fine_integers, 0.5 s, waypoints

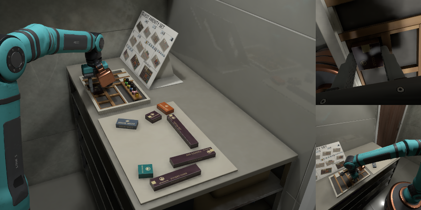R 432 567 40, 0 0 -100, 99 12 0, 41. Camera 311 -718 744, 26 81 -53, 95 -31 1
43155,56686,4020,-20807,-23523,39,4111

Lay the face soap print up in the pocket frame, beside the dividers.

43186,56701,3497,-20806,-23522,-74,5611
